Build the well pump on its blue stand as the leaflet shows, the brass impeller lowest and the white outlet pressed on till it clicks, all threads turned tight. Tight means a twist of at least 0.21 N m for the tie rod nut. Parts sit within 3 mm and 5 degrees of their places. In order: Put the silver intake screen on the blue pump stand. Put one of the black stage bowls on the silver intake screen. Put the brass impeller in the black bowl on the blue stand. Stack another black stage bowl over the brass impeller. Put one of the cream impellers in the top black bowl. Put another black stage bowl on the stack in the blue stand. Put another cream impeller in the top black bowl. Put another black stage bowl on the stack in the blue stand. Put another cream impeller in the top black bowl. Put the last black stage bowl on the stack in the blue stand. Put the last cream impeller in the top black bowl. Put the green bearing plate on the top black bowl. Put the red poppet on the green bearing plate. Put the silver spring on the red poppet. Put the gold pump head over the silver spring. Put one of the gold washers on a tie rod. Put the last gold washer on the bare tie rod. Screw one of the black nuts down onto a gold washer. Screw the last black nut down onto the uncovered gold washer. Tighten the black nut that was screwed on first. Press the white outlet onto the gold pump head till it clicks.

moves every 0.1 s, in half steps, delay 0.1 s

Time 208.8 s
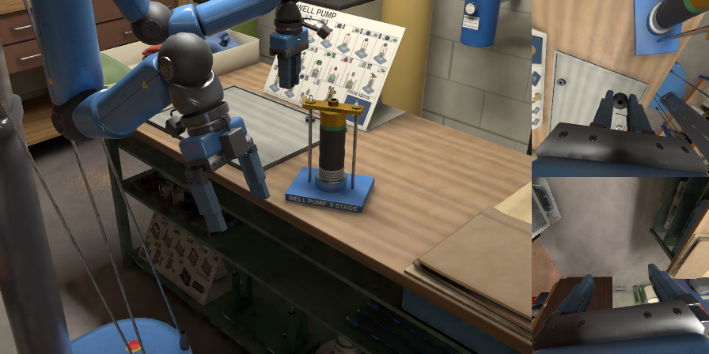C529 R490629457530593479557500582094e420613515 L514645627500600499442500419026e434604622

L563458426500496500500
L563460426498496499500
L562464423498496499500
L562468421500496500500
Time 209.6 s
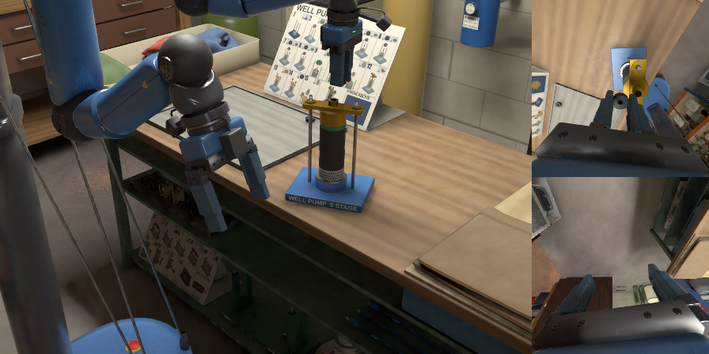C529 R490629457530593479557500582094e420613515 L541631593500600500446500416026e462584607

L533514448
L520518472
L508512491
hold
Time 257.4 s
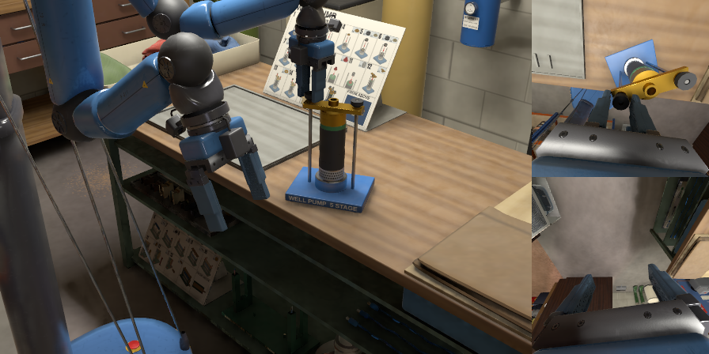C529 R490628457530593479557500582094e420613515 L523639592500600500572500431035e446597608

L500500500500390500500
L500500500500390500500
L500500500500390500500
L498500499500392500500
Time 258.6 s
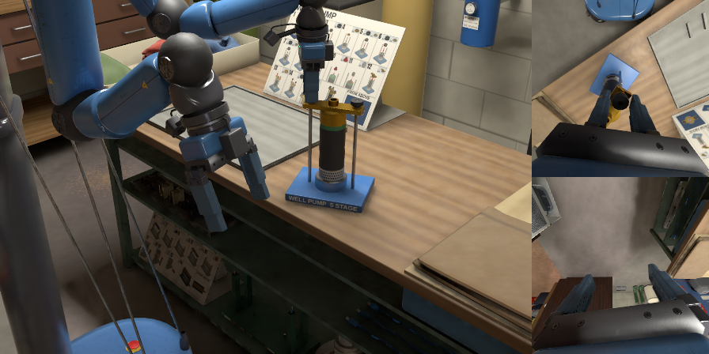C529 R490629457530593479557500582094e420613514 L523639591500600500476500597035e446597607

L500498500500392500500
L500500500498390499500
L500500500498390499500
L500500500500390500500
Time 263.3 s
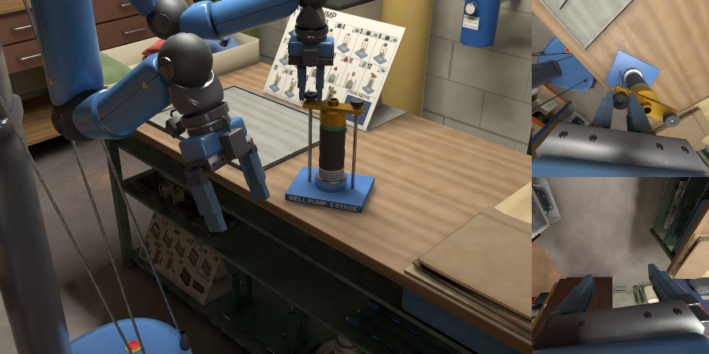C529 R490629457530593479557500582094e420613514 L523639591500600500598500479027e446597607

L499498502500610500500
L499498502500610500500
L499498502500610500500
L499498502502602501510
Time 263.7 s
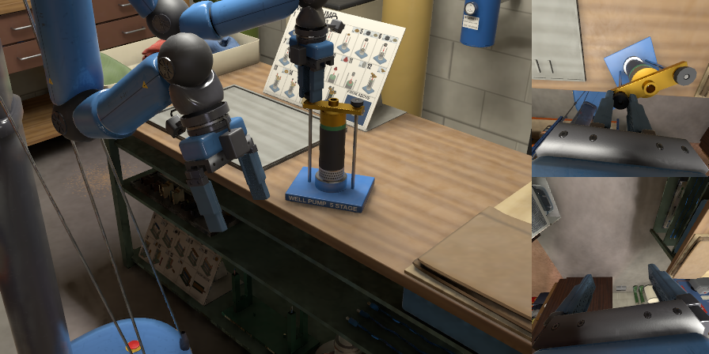C529 R490629457530593479557500582094e420613515 L523639591500600500550500414027e446597608

L499498502502562501508
L500498500500510500500
L500498500500454500500
L500498500500412500500
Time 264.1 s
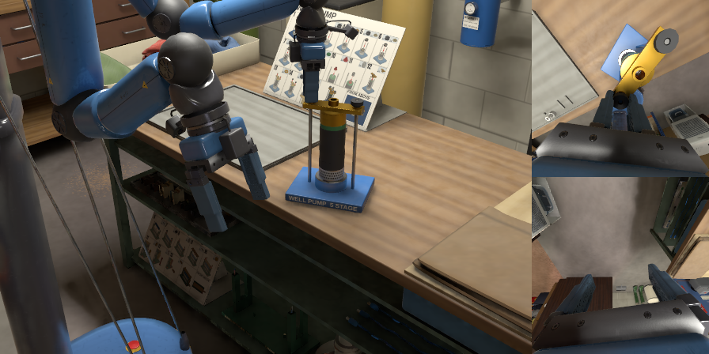C529 R490629457530593479557500582094e420613515 L523639591500600500512500401032e446597607

L499500502500394500500
L500500500500392500500
L500500500500390500500
L500500500500390500500
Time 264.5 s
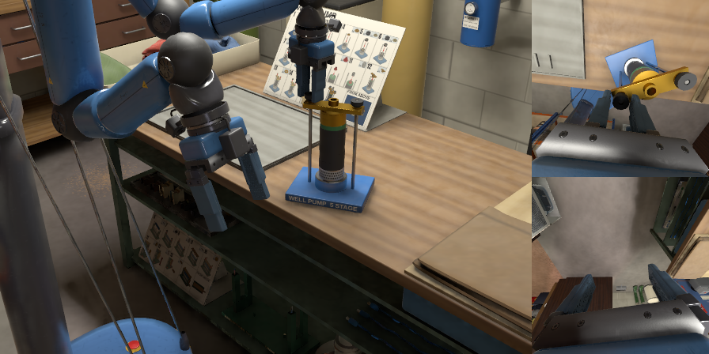C529 R490629457530593479557500582094e420613515 L523639592500600500579500439035e446597608

L498500499500392500500
L498500499500392500500
L500500500500390500500
L500500500500390500500
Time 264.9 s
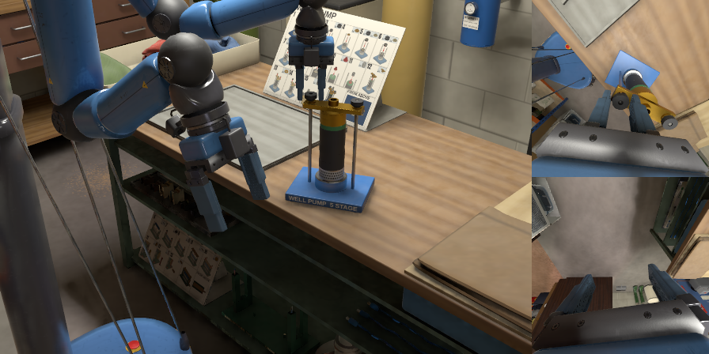C529 R490629457530593479557500582094e420613515 L523639591500600500600500506035e446597607

L500498500500392500500
L500498500500392500500
L500500500500390500500
L499500502500390500500
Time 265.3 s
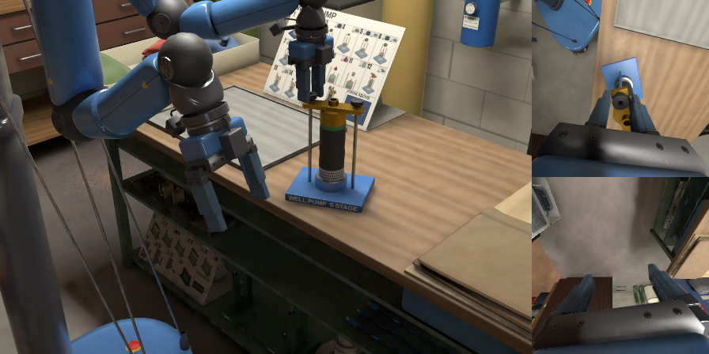C529 R490629457530593479557500582094e420613515 L523639591500600500563500577035e446597607

L499500502500390500500
L500500500500392500500
L500500500500392500500
L500498500500390500500
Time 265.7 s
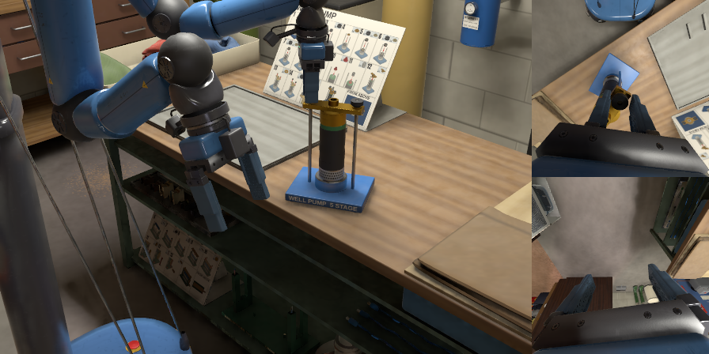C529 R490629457530593479557500582094e420613515 L523639592500600500486500599035e446597607

L500498500500390500500
L500498500500390500500
L498500499500392500500
L498500499500392500500
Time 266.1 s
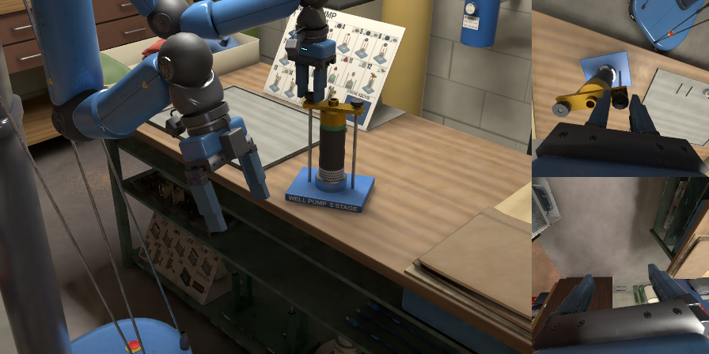C529 R490629457530593479557500582094e420613515 L523639592500600500412500548035e447597607

L500500500501390498500
L500500500501390498500
L500500500498392499500
L499498502498392499500
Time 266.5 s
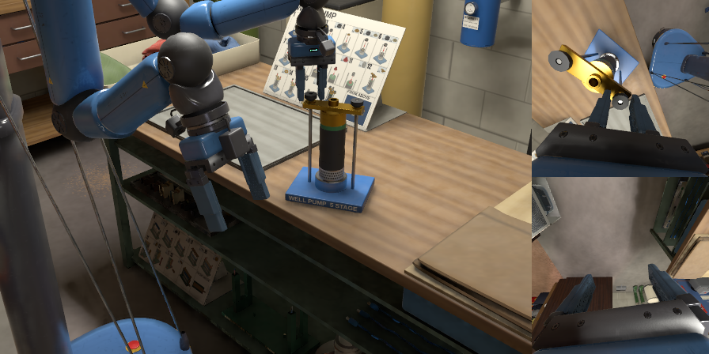C529 R490629457530593479557500582094e420613515 L523639591500600500405500468035e446597607

L499498502500390500500
L500500500500398500500
L500500500500438500500
L498500499500478500500
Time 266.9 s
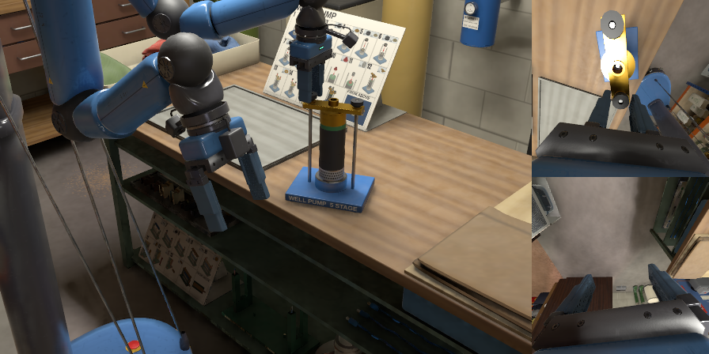C529 R490629457530593479557500582094e420613515 L523639592500600500448500414035e446597608

hold
L500500500500500500484
hold
L500498500
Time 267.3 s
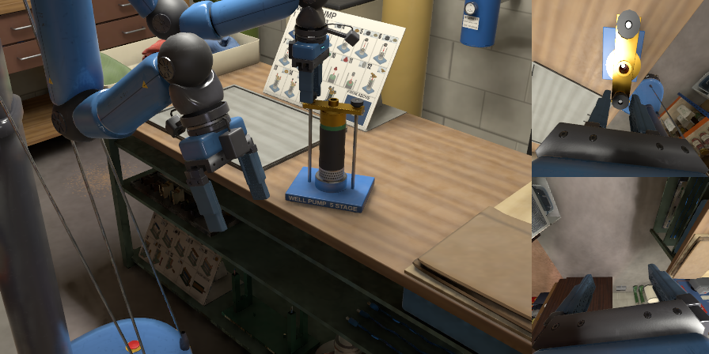C529 R490629457530593479557500582094e420613515 L523639592500600500457500410035e446597608

hold
hold
hold
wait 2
L500498500500546500500
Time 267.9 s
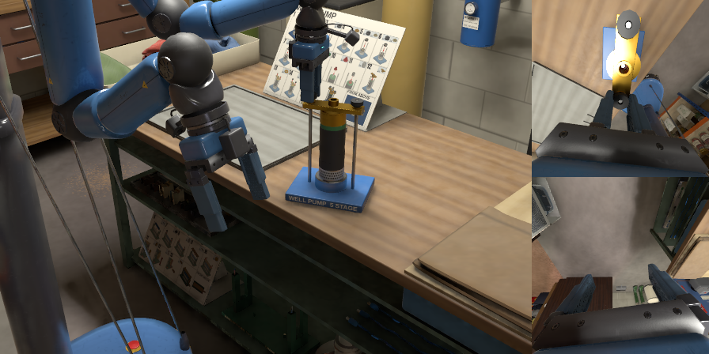C529 R490629457530593479557500582094e420613514 L523639592500600500457500410027e446597608

L500500500500592500500
L500500500500608500500
L500500500500610500500
L500500500500610500500
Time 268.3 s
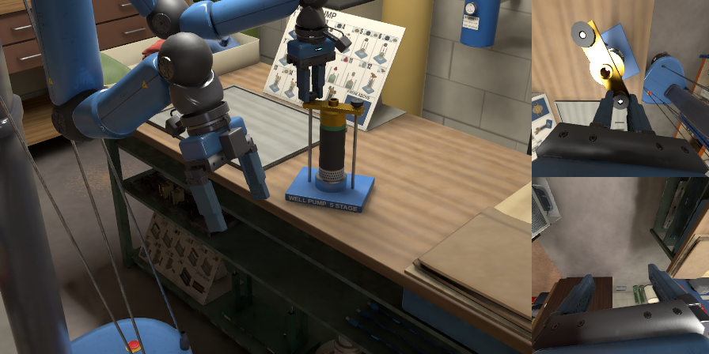C529 R490628457530593479557500582094e420613515 L523639592500600500411500454027e446597608

L500498500500610500500
L498498499500610500500
L498498499500610500500
L498498499500610500500
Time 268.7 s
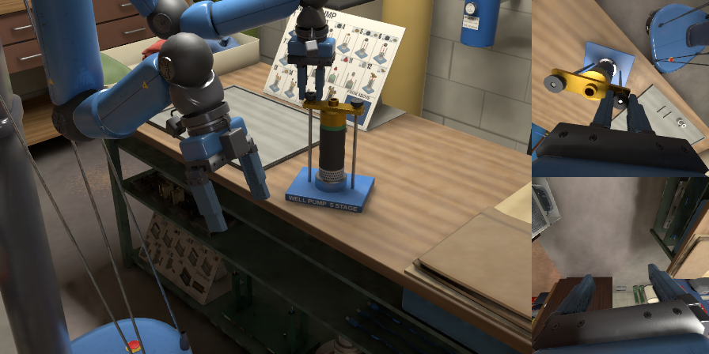C529 R490629457530593479557500582094e420613515 L523639592500600500410500544027e446597608

L498500499500610500500
L498500499500610500500
L498500499500610500500
L497500501500610500500
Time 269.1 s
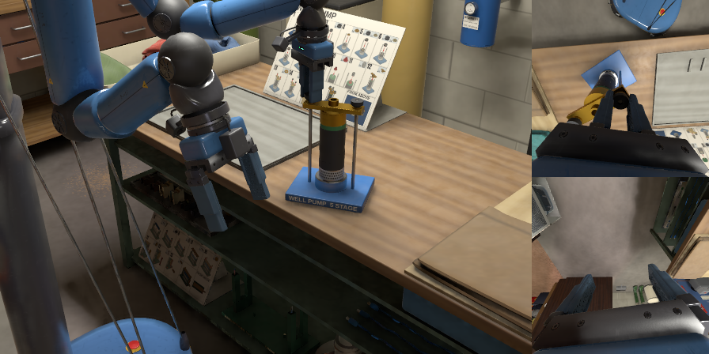C529 R490629457530593479557500582094e420613515 L523639592500600500472500596027e447597607

L497500501500610500500
L497500501500608500500
L497500501500608500500
L497500501500610500500
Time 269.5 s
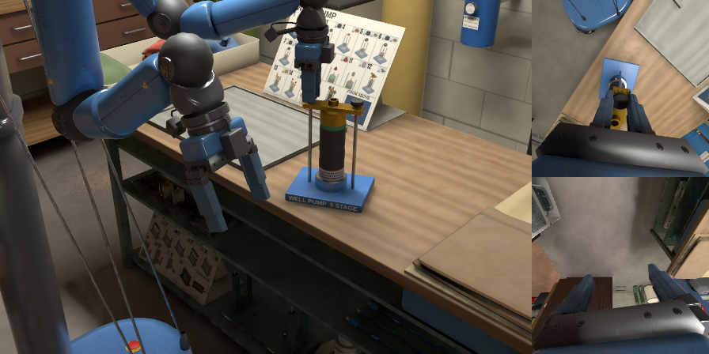C529 R490629457530593479557500582094e420613514 L523639591500600500542500591027e446597607

L497498501500610500500
L497498501500610500500
L499498502500610500500
L499500502500610500500
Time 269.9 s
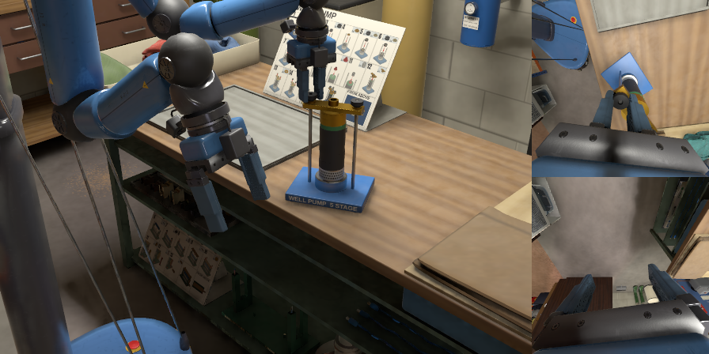C529 R490629457530593479557500582094e420613514 L523639591500600500595500530027e446597607

L499500502500610500500
L499500502500610500500
L499500502500610500500
L499500502500608500500
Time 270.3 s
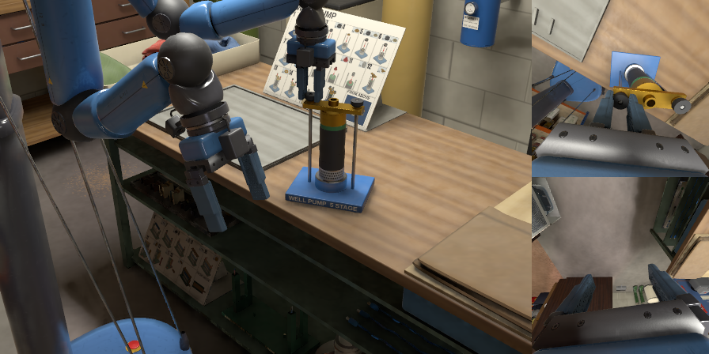C529 R490629457530593479557500582094e420613514 L523639591500600500586500449027e446597607

L499500502500608500500
L499500502500610500500
L499500502500602500510
L500500500500562500508
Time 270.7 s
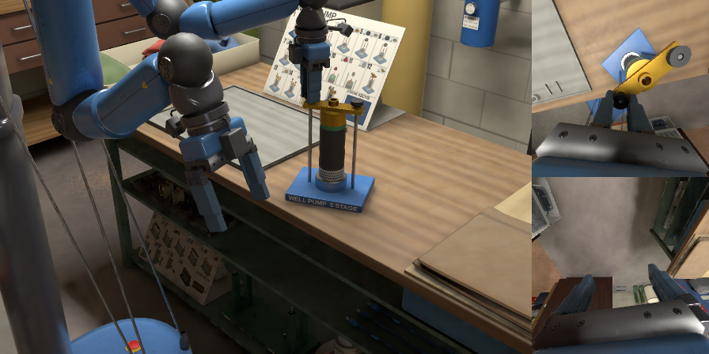C529 R490629457530593479557500582094e420613515 L523639591500600500522500402027e446597608

L500498500500512500500
L500498500500456500500
L500498500500412500500
L500500500500394500500
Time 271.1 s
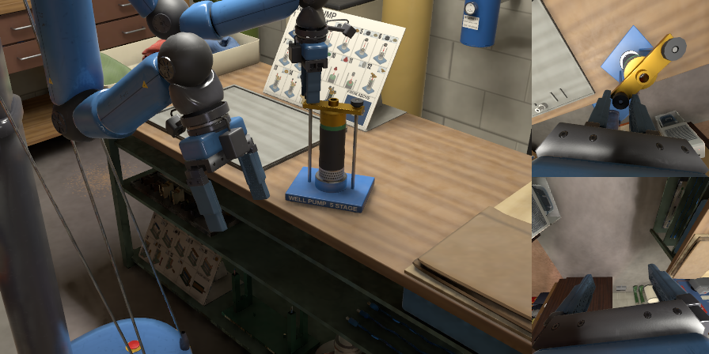C529 R490629457530593479557500582094e420613515 L523639592500600500528500404035e446597608

L500500500500390500500
L500500500500390500500
L500500500500392500500
L500500500500392500500
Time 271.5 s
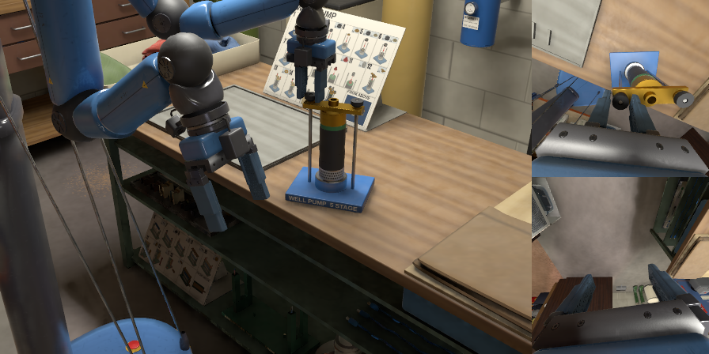C529 R490629457530593479557500582094e420613515 L523639592500600500590500456035e446597608

L500500500500390500500
L500498500500390500500
L498498499500392500500
L500500500500392500500
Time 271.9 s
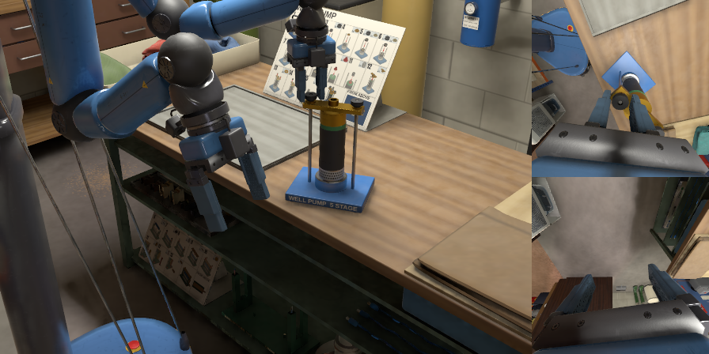C529 R490629457530593479557500582094e420613514 L523639592500600500593500536035e446597608

L499500502500390500500
L499498502500390500500
L500500500500392500500
L500500500500392500500
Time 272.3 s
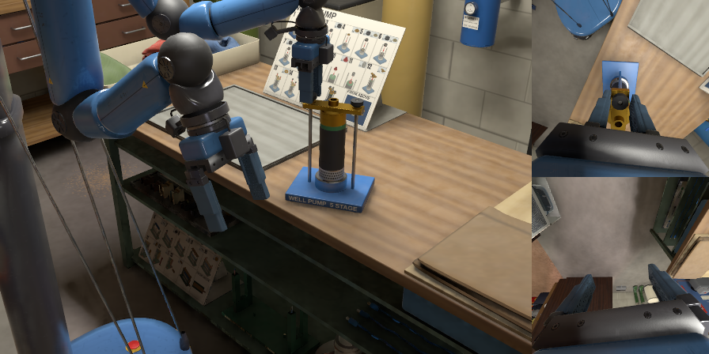C529 R490629457530593479557500582094e420613514 L523639592500600500527500596035e446597607

L500500500500390500500
L500498500500390500500
L500498500500392500500
L500500500500392500500
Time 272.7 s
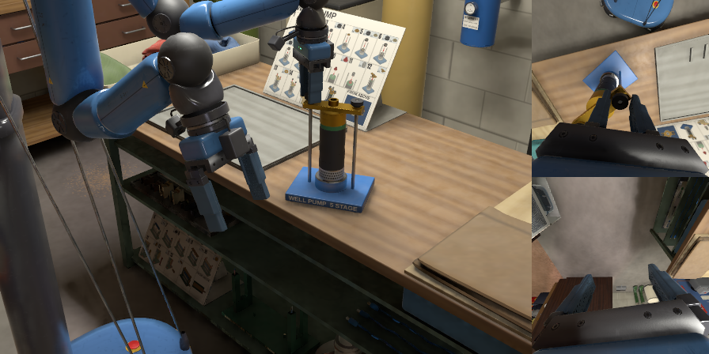C529 R490629457530593479557500582094e420613515 L523639592500600500448500585035e447597607

L500500500498390499500
L500500500498390499500
L497500501500390500500
L498500499500390500500
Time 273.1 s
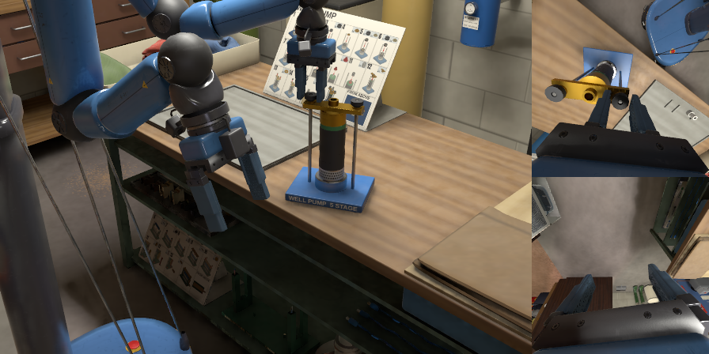C529 R490629457530593479557500582094e420613514 L523639592500600500402500519035e446597608

L500498500500392500500
L500498500500392500500
L500500500500390500500
L500500500500390500500
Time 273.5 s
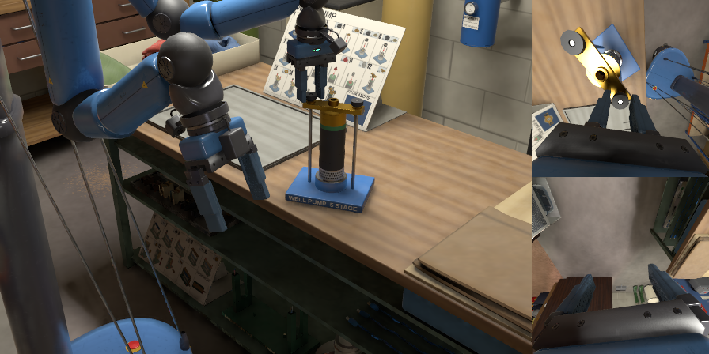C529 R490629457530593479557500582094e420613515 L523639592500600500414500450035e446597608

L500500500500400500500
L500498500500438500500
L500500500500478500500
hold
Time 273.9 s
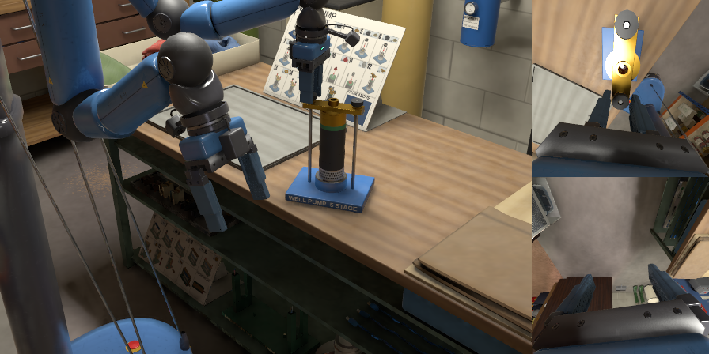C529 R490629457530593479557500582094e420613515 L523639592500600500456500410035e447597608

L498500499500500500484
hold
hold
hold
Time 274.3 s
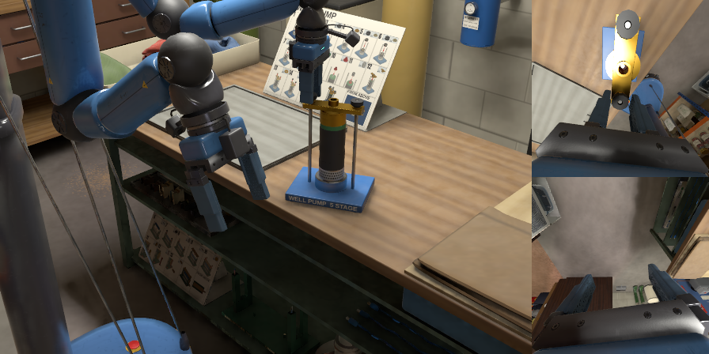C529 R490629457530593479557500582094e420613514 L523639591500600500457500410028e446597607

L500498500
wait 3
L500498500500546500500
L500498500500592500500
L500498500500608500500
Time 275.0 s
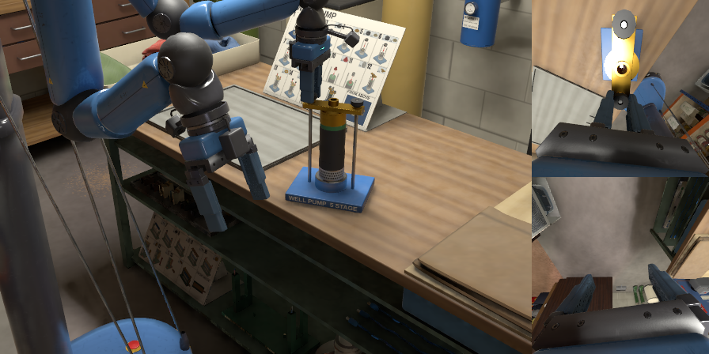C529 R490629457530593479557500582094e420613514 L523639592500600500445500417025e446597607

L500498500500610500500
L500498500500610500500
L500498500500608500500
L498498499500610500500
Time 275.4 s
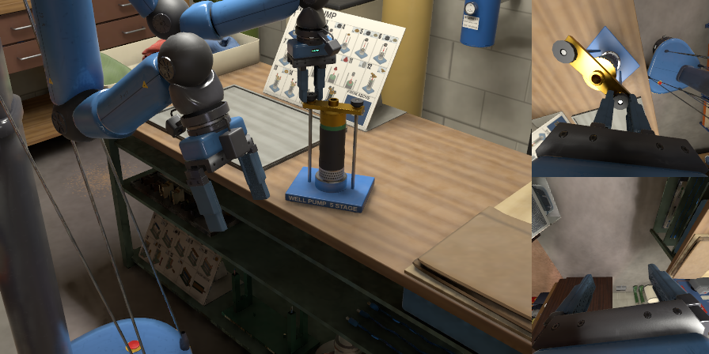C529 R490629457530593479557500582094e420613514 L523639592500600500400500494025e446597607

L498498499500610500500
L498498499500610500500
L498498499500610500500
L497498501500610500500
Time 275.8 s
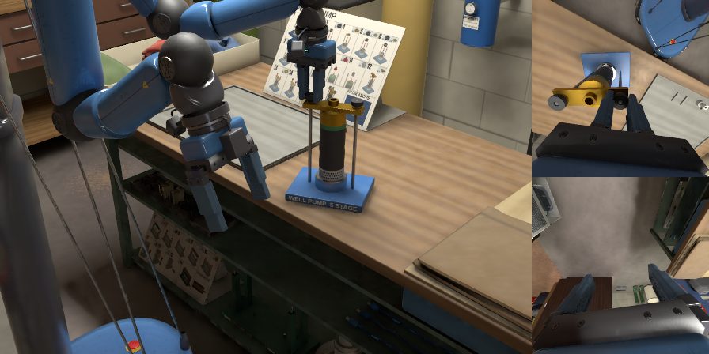C529 R490629457530593479557500582094e420613515 L523639592500600500421500562025e446597607

L497498501500610500500
L497498501500608500500
L497498501500608500500
L497498501500610500500
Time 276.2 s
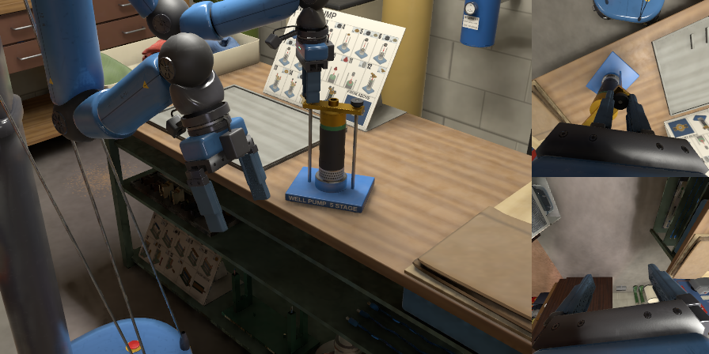C529 R490629457530593479557500582094e420613514 L523640591500600500492500600025e446597608

L497498501500610500500
L497498501500610500500
L497498501500610500500
L499498502500610500500
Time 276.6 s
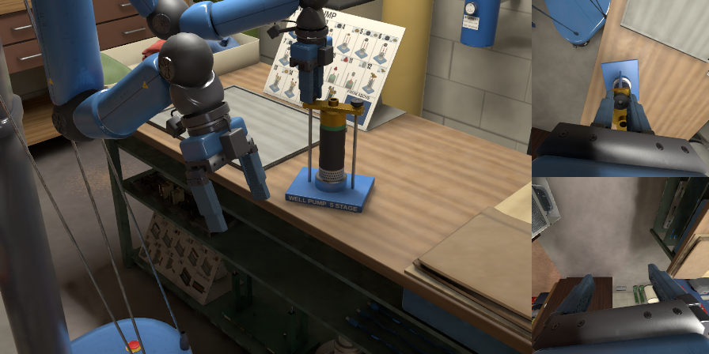C529 R490629457530593479557500582094e420613514 L523640591500600500575500566025e446597608

L499498502500610500500
L499498502500610500500
L499498502500610500500
L499498502500608500500
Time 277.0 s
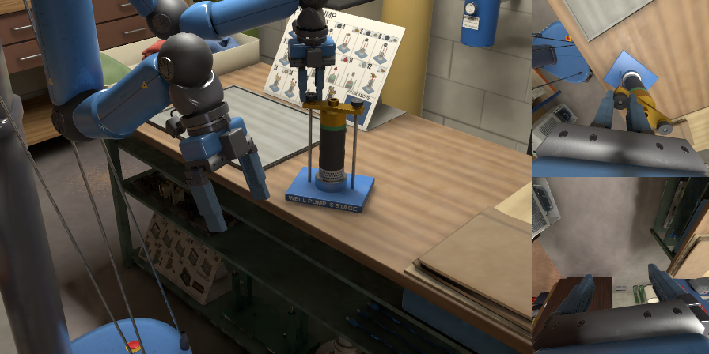C529 R490629457530593479557500582094e420613514 L523640591500600500600500499025e446597608

L499498502500608500500
L499498502500610500500
L499498502500610500500
L499498502500610500500
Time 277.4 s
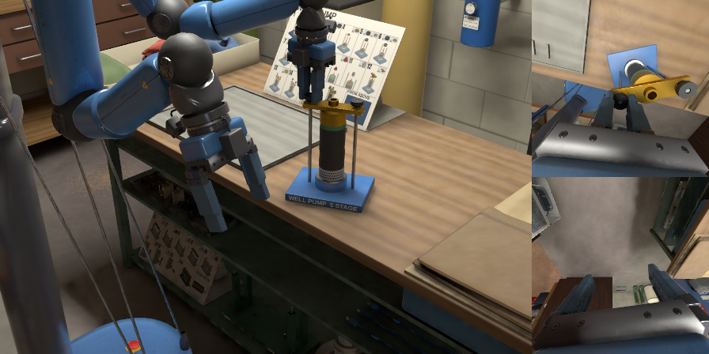C529 R490629457530593479557500582094e420613515 L523640591500600500567500426025e446597608

L499498502500602500510
L499498502500562500500
L500498500500510500500
L500498500500454500500
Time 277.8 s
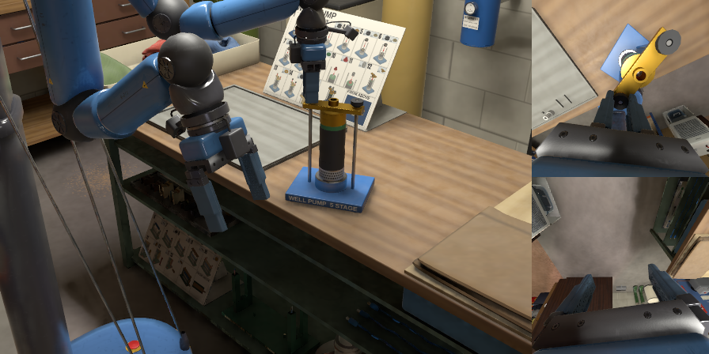C529 R490629457530593479557500582094e420613515 L523640592500600500505500400033e446597608

L498500499500412500500
L498500499500394500500
L500500500500392500500
L500500500500392500500
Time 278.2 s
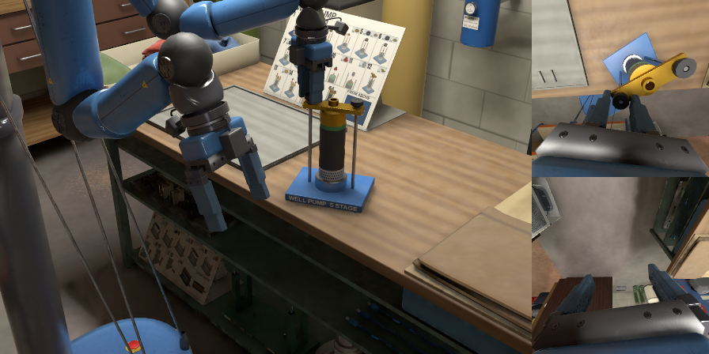C529 R490628457530593479557500582094e420613515 L523640592500600500556500417035e446597608

L500500500500390500500
L500500500500390500500
L499500502500392500500
L499498502500392500500
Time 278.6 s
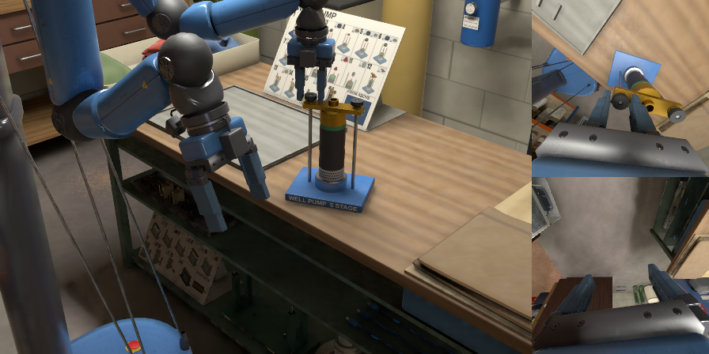C529 R490629457530593479557500582094e420613515 L523640591500600500599500485035e446597608

L500498500500390500500
L500500500500390500500
L500500500500392500500
L500500500500392500500
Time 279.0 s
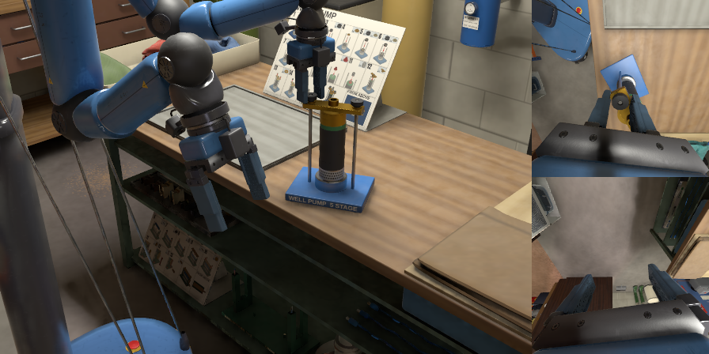C529 R490629457530593479557500582094e420613515 L523640592500600500578500563035e446597608

L498500499500390500500
L498500499500390500500
L500498500500392500500
L500498500500392500500
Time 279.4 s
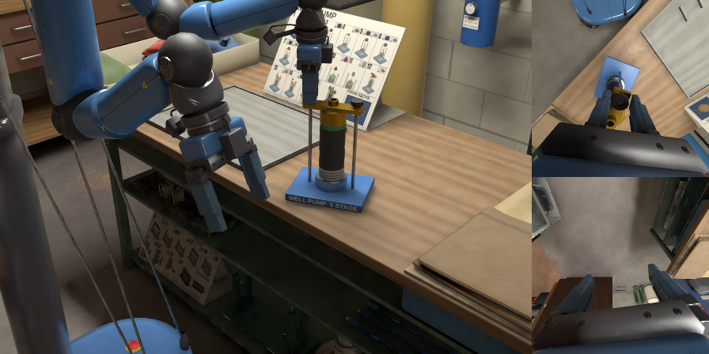C529 R490629457530593479557500582094e420613514 L523640591500600500507500600035e446597607

L500500500500390500500
L500500500500390500500
L500498500498392499500
L499498502498392499500
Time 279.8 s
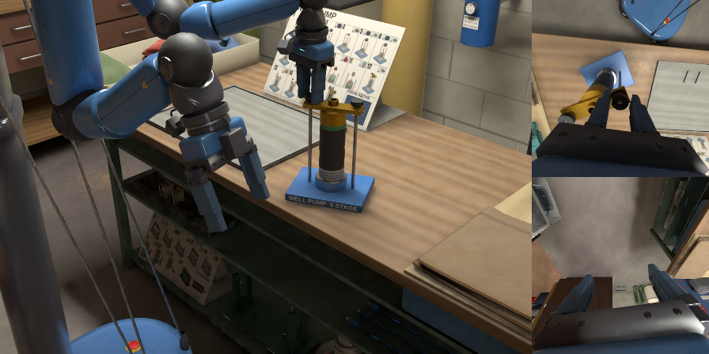C529 R490629457530593479557500582094e420613515 L523640591500600500431500573035e446597607

L499500502500390500500
L500500500500390500500
L501500498500390500500
L500500500500392500500
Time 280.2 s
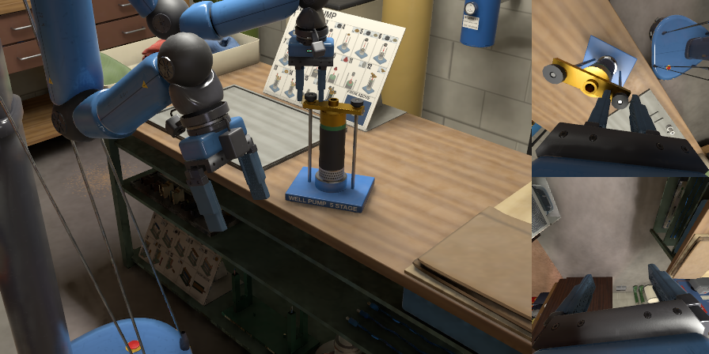C529 R490628457530593479557500582094e420613515 L523640592500600500400500499035e446597608

L500500500500392500500
L498498499500390500500
L498498499500398500500
L500500500500436500500
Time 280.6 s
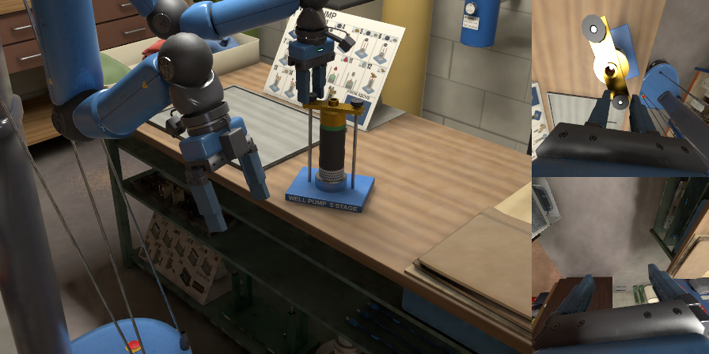C529 R490629457530593479557500582094e420613514 L523640592500600500433500426035e446597608

hold
hold
L500498500500500500484
hold
